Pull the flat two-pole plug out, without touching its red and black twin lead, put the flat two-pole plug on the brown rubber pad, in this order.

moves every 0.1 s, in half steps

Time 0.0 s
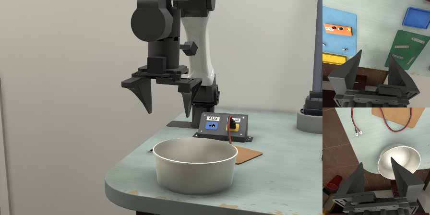C512 R502547442502600503595499468075 L641549395500600502595501468075

hold
R509500510
R521502523502500499492
R542502547504500499500
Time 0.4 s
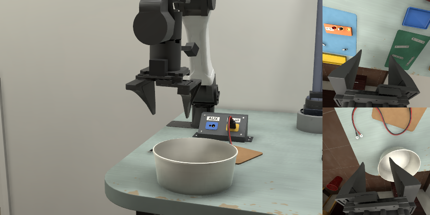C512 R504548445502600505595499468067 L641549395500600502595501468075

R565500565504500499494
R583500579502500499500
R590502588502500499495
R593504593504500499500
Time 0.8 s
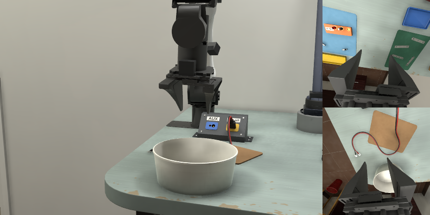C512 R519549459503600508595500469056 L641549395500600502595501468075

R592506596506502498494
R590508596506502498500
R587508593506500498500
R575506579504500499500
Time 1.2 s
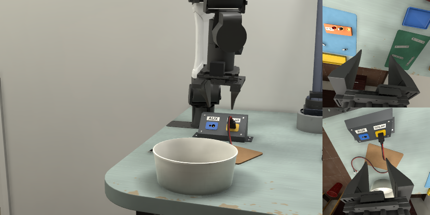C512 R535550477504599512595500469050 L641549395500600502595501468075

R559504559
R537504538501502498500
R518502520501502498497
hold
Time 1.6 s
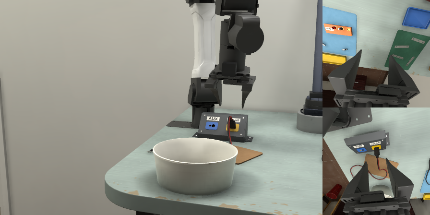C512 R541551483504599514595500468047 L641549395500600502595501468075

hold
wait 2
R506516507501502496500
R507534512502502491500
R506552515501502489500
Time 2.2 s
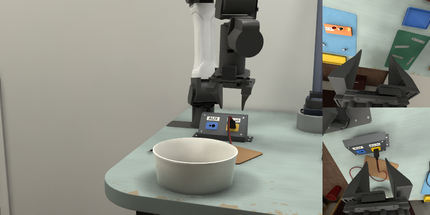C512 R542553484506599515595499468047 L641549395500600502595501468075

R506558513499502490500
R505552509
R504538507
R501522504
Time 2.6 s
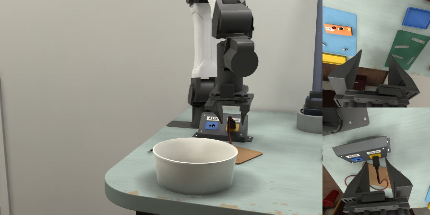C512 R542562485510598514594495467047 L641549395500600502595501468075

R499512504
R501506504
hold
R501504502501500498472
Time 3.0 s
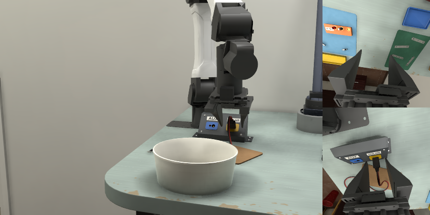C512 R542563486510599514594495467047 L641549395500600502595501468075

R498504501
R498504499
hold
hold
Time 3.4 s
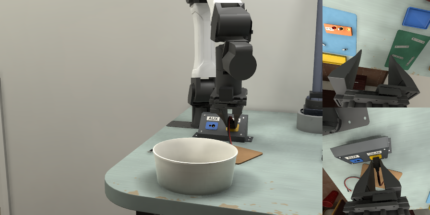C512 R542564486511598514594495467019 L641549395500600502595501468075

hold
R499502498500500500489
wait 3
R500498492498500499500
R501490481491500498500
R501482467485500498500
R500472454479502497500
R500464440470502498500
R503454425464502497500
R503446412457504495500
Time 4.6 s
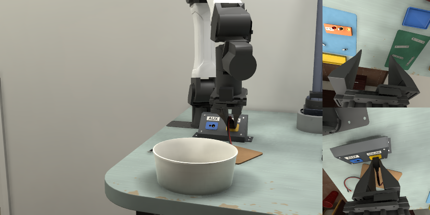C512 R542563485511599513594494467016 L641549395500600502595501468075

R503438402451504495500
R503436396449504495500
R504436398
hold
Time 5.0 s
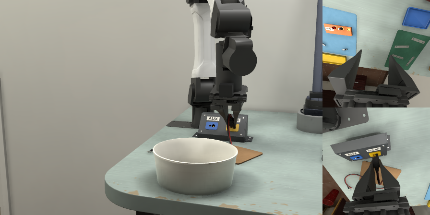C512 R542560481511599508594493467016 L641549395500600502595501468075

hold
hold
hold
R500482492493508496505
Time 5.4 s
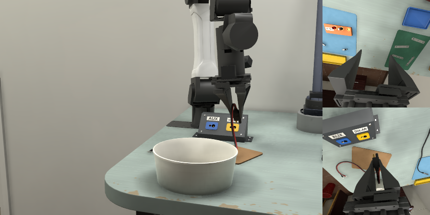C512 R542555472512599492594486468016 L641549395500600502595501468075

R499466488488516495500
R495450481482526496500
R491442475478532496500
R485446473476536496500
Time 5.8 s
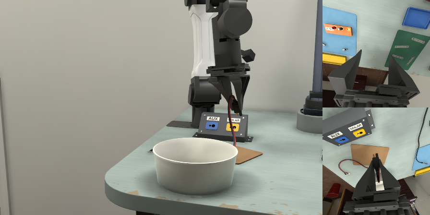C512 R541549470513598482588481457016 L641549395500600502595501468075

R479456475478538496500
R477466475479540497500
R474472472477540498500
R471480470475540500500
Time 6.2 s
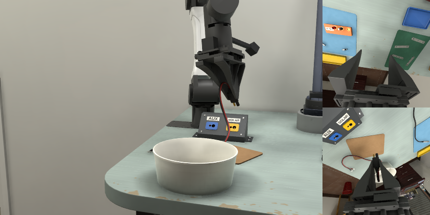C512 R538542466509594467575472440016 L641549395500600502595501468075

R470492475478538502500
R471504477480538503500
R471512477481538505500
R473520476479540508500
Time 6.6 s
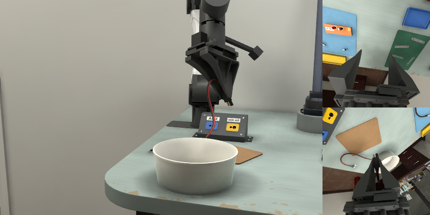C512 R533542461498589454560465428016 L641549395500600502595501468075

R475528478480540510500
R486546479483536513500
R502566483485532514500
R523580494492522515500
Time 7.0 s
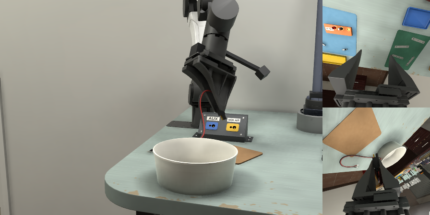C512 R530550457480583448545461420016 L641549395500600502595501468075

R538584504497510513500
R548578510503500510500
R550568516506494507500
R541552516507494504500
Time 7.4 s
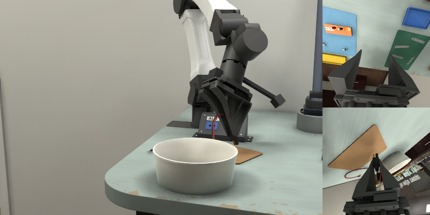C512 R539564459473582449546464419016 L641549395500600502595501468075

R530536511505494505500
R516520506
hold
R503510503
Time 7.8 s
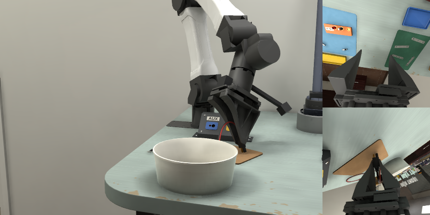C512 R542568460473582449549466419016 L641549395500600502595501468075

hold
R503510503502500499510
R503510503502500499504
R507506504500502500500
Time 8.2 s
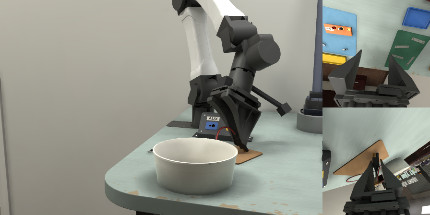C512 R542568460473582450549467419020 L641549395500600502595501468075

R526482520494506510500
R545454536489510522500
R544418534489508520500
R529396517490504509540
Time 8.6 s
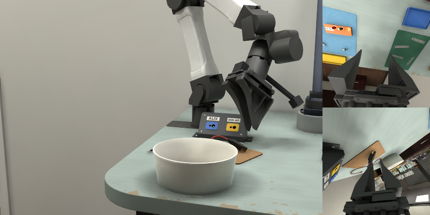C512 R549559466462576447548468419020 L641549395500600502595501468075

R515396508495502503540
R505406505496500501540
R501426502498500501526
R498446501
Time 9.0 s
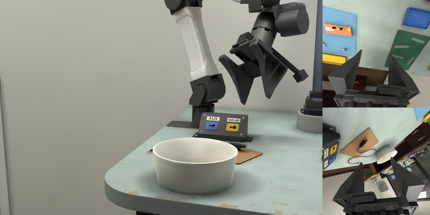C512 R550544467462576447549468419075 L641549395500600502595501468075

R499468498
hold
R501488498496500499500
hold
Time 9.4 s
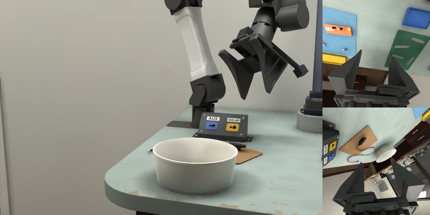C512 R550542467462576447549468419075 L641549395500600502595501468075

hold
hold
hold
hold
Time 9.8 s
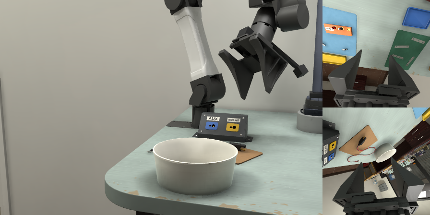C512 R550542467462576447549468419075 L641549395500600502595501468075

hold
hold
hold
hold
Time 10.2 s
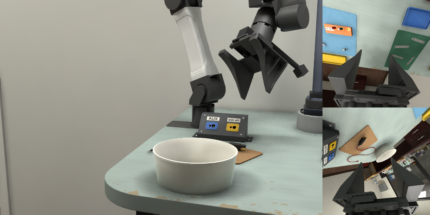C512 R550542467462576447549468419075 L641549395500600502595501468075

done
